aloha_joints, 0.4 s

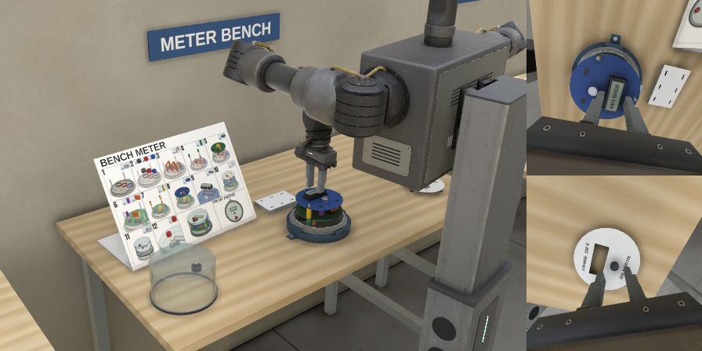R joints 82 83 -124 128 -55 -25 -73, 252 -466 60, 0 0 -100, 35 -94 0, 33. L joints 92 -6 -113 111 -68 -6 105, 367 -7 126, 0 0 -100, 99 -17 0, 35. Torso joints 855. Base. Camera -556 1222 893, 61 -66 -43, -73 -68 1
[1.610, -0.101, -1.971, 1.933, -1.179, -0.105, 1.836, 0.32, 1.424, 1.447, -2.166, 2.239, -0.955, -0.444, -1.271, 0.30, 0.855, 0.000, 0.000, 0.000]

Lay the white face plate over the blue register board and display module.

[1.615, -0.101, -1.966, 1.935, -1.182, -0.100, 1.838, 0.00, 1.424, 1.446, -2.166, 2.239, -0.955, -0.445, -1.270, 0.30, 0.855, 0.000, 0.000, 0.000]
